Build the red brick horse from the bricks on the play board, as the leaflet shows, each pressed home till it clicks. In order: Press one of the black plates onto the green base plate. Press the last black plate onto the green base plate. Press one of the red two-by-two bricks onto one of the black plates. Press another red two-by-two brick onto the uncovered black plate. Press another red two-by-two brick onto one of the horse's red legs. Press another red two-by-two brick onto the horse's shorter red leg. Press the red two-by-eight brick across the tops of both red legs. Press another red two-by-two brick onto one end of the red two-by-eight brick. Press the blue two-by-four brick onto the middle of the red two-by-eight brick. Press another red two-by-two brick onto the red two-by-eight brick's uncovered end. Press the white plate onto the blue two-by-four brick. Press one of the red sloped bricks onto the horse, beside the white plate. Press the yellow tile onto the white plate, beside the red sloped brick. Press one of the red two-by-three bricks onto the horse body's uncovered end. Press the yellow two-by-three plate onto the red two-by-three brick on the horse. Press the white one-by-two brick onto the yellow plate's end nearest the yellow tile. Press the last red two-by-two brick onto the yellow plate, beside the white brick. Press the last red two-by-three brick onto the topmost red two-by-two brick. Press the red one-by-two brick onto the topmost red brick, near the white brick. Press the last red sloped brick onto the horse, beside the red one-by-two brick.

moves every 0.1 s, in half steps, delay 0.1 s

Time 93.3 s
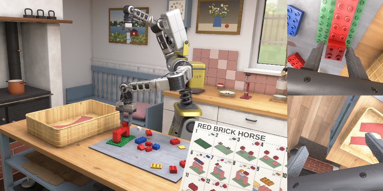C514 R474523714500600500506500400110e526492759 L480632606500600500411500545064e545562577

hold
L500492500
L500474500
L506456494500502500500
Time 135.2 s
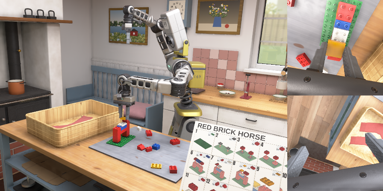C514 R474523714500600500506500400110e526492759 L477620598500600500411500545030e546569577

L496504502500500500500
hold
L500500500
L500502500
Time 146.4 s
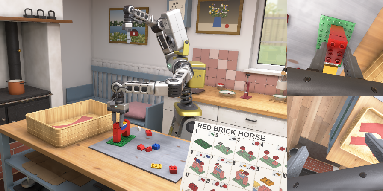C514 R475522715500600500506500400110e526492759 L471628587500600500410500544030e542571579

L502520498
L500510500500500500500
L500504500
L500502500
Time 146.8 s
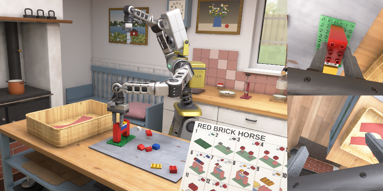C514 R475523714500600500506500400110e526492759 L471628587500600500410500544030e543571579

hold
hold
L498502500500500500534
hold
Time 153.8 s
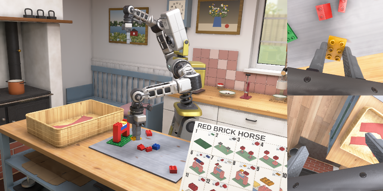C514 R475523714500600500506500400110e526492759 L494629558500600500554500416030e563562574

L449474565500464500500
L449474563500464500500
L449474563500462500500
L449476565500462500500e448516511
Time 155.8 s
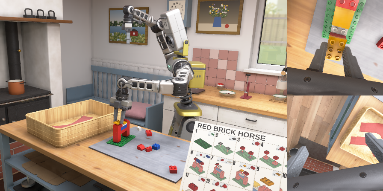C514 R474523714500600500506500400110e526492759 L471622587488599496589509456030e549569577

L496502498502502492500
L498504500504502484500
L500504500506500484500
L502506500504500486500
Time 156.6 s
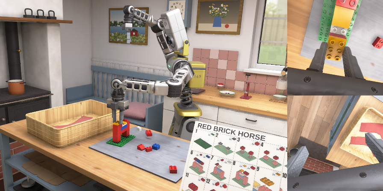C514 R475522715500600500506500400110e526492759 L471623587500600499590500455031e542571579

L504514500
L502504502500500500500
L502502502
hold
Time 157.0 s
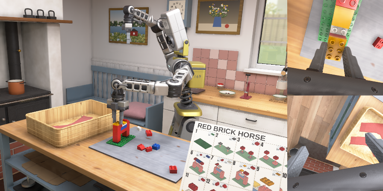C514 R474523714500600500506500400110e526492759 L471623587500600499590500455030e542571579

hold
L500502500500500500533
hold
hold
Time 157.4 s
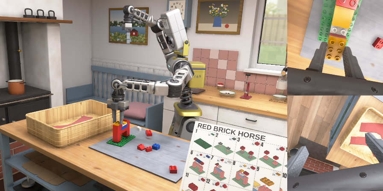C514 R474523714500600500506500400110e526492759 L471624587500600499590500455063e542571579

hold
L504490504
L508476514500502500500
L521474534500510500500
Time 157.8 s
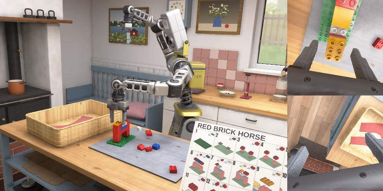C514 R474523714500600500506500400110e526492759 L472621588500600499589500455063e543570579

L537486565500520500500
L550504585500528500500
L552520589502530500500
L552534587502530498500
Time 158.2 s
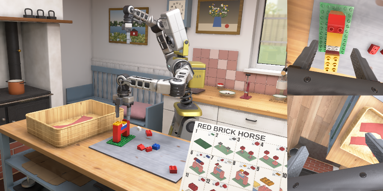C514 R475523714500600500506500400110e526492759 L480621602499600499581500442063e548569577

L550542587500530498500
L550546587500530500500
L550546585502530500500
L546544579502528500500
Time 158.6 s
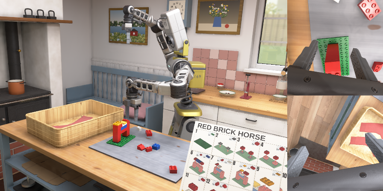C514 R474523714500600500506500400110e526492759 L490630621500600499566500425063e548573578

L541540571500526500500e482520510
L531538555500520500500
L519534534502510498500
L510524516502504498500
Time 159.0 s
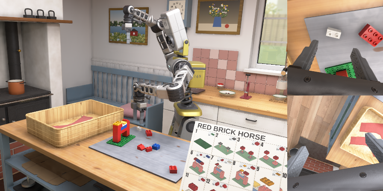C514 R474523714500600500506500400110e526492759 L498638634500600499553500415063e545577580

L504510506
L502502500
hold
hold
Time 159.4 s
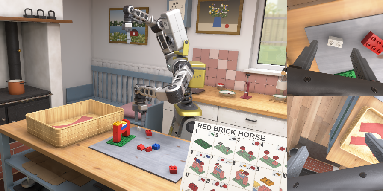C514 R475523714500600500506500400110e526492759 L499640635500600500552500414063e545578580

L500522500500498500500
L500544500
L500546500500498500500
L500536500
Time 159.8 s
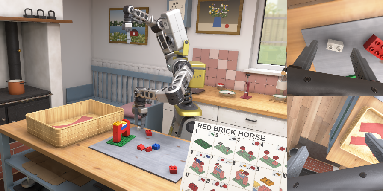C514 R474523714500600500506500400110e526492759 L499648635500600500553500415063e545581581

L500520500
L500506500
hold
L500500500
L500500500500500500460
L500500500500500500460
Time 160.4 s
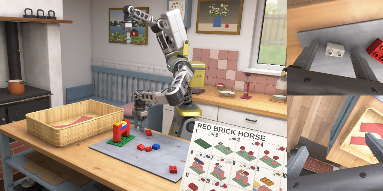C514 R474523714500600500506500400110e526492759 L499650635500600500553500415063e545582581

L500500500500500500460
L500500500500500500469
L500496500
L500478500
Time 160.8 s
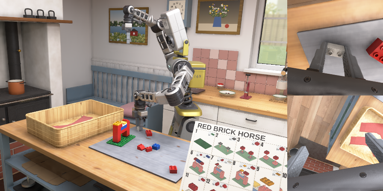C514 R474523714500600500506500400110e526492759 L499650635500600500553500415030e545581581

L496456496500498500500
L488436480500492500500
L477426462500484500500
L469422449500478500500
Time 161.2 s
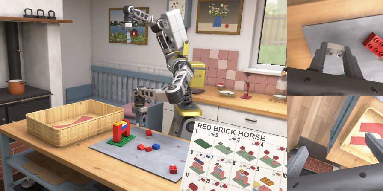C514 R474523714500600500506500400110e526492759 L498639633500600500557500417030e546576579

L467422445500474500500
L465422441500474500500
L463428439498474500500
L459442431498474498500
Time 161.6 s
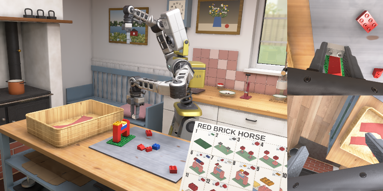C514 R475523714500600500506500400110e526492759 L490622620500600500571500429030e548570577

L454460423500474500500
L450480417500474500500
L450494413498474500500
L454502421498476500500
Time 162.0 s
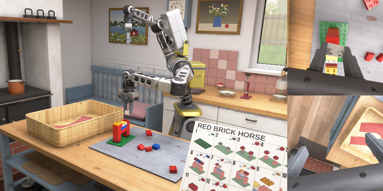C514 R475523714500600500506500400110e526492759 L480615604501600500583500445030e546569577

L459506433498480502500
L471514455498488502500
L485518474
L494514490500500500500
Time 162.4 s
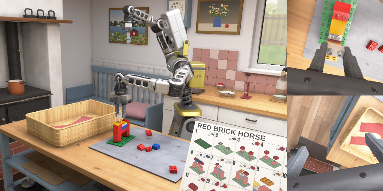C514 R474523714500600500506500400110e526492759 L473617591500600500590500455030e543570578

hold
hold
hold
L500506504484500500500e492496502
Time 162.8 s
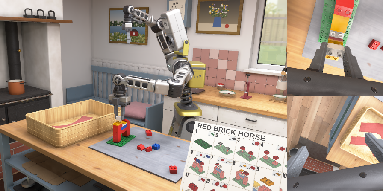C514 R475523714500600500506500400110e526492759 L473618590500600499590499455030e543570579

L500510508472500497500
L498508508478500500500
L498506502
L502504498
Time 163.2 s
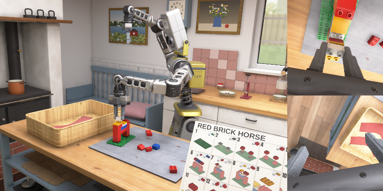C514 R474523714500600500506500400110e526492759 L472620592501599486589493456030e541570579

L502502494
L502502494
hold
L500502496508500500500
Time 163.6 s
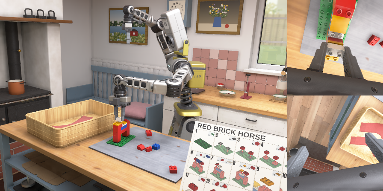C514 R474523714500600500506500400110e526492759 L473620591500599486589493456030e542570579

L500502496518500500500
L500502498520500500500
L500504500516500500500
L500510502
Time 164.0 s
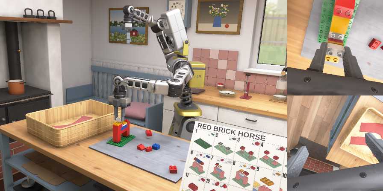C514 R475523714500600500506500400110e526492759 L473620590500600499590499455030e543570578

L502514502
L502514502500500498500
hold
L500506502
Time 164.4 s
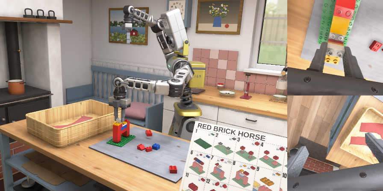C514 R475523714500600500506500400110e526492759 L473621590500600500590500456030e544570578

L500502502500500500500
hold
hold
L500502502500500500540
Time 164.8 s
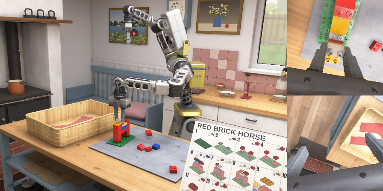C514 R475523714500600500506500400110e526492759 L473621590500600500590500456030e544570578

L500502502500500500540
L500500500500500500540
hold
L500496500
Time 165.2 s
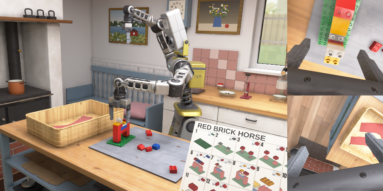C514 R475523714500600500506500400110e526492759 L473621591500600500590500456091e544570578

L500476500
L504456494500502500500
L527452473500512500500
L551462447500522500500
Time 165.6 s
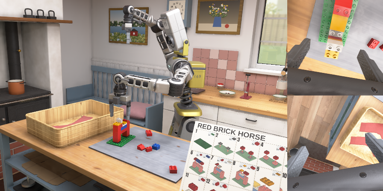C514 R474523714500600500506500400110e526492759 L475614588500600500588500452091e546568577

L565480429500528500500
L572496423500532500500
L576506423500534498500
L576512423500534498500
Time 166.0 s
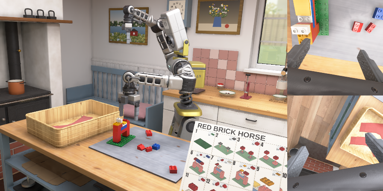C514 R474523714500600500506500400110e526492759 L490612573500600500575500434091e562560574

L574522423500532500500
L572530423500532500500
L569536425500534500500
L569536427500534500500
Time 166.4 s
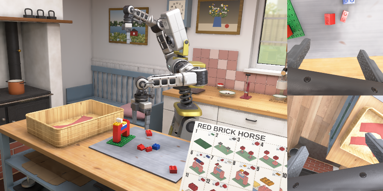C514 R475523714500600500506500400110e526492759 L505618556500600500556500417091e575553575

L571536427500534500500e534482507
L571536425498534500500e526492505
L569536425498534500500
L569536427500534500500
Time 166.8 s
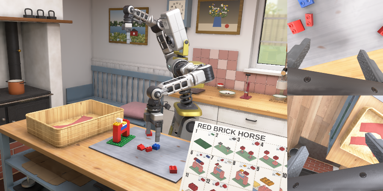C514 R475523714500600500506500400110e526492759 L521626541499600500534500406091e580550576

L571536427500532500500
L569536427498532500500
L561536435498532500500
L551538447500528498500
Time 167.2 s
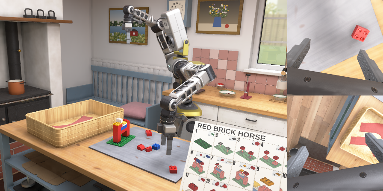C514 R475523714500600500506500400110e526492759 L535634526499600500511500401091e580551576

L531536467500516498500
L514532482498508500500
L506520494
hold
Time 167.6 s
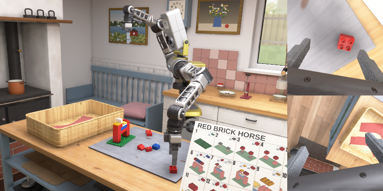C514 R474523714500600500506500400110e526492759 L540640521500600500503500400091e576554575

hold
hold
L500522500
L500544502
L498548502
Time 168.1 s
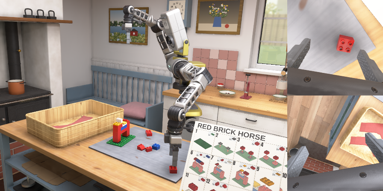C514 R475523714500600500506500400110e526492759 L540644521500600500503500400091e575556574

L500536500
L500520498
hold
L502500500
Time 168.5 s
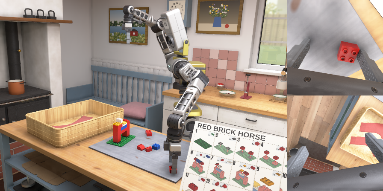C514 R474523714500600500506500400110e526492759 L540650521500600500503500400091e572558574

hold
L500500500500500500460
L500500500500500500460
L500500500500500500460
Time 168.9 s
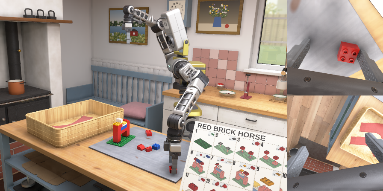C514 R475523714500600500506500400110e526492759 L540650521500600500503500400067e572558574

L500500500500500500460
L500500500500500500460
L500500500500500500490
L500496500500500500490
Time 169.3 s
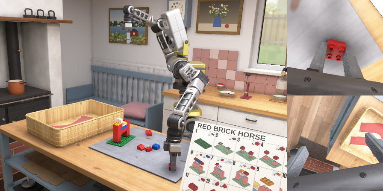C514 R474523714500600500506500400110e526492759 L540650521500600500503500400030e572558574

L500478500500500500490
L496458504500498500500
L471450525500488500500
L447452547502478500500
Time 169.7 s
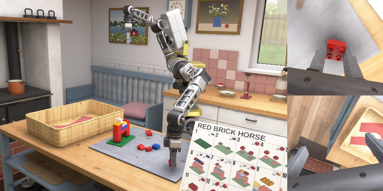C514 R475523714500600500506500400110e526492759 L536641524500600499509499400030e576554575

L433460561502470500500
L429466567500468500500
L427468567500466500500
L427468567502466500500
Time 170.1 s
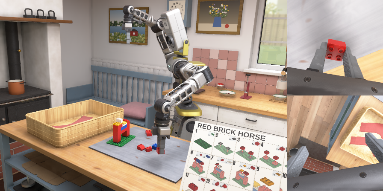C514 R475523714500600500506500400110e526492759 L523635536500600499529499404030e577552575

L425468567502466500500
L425468567500466500500
L427468567500466500500
L427468567500466500500
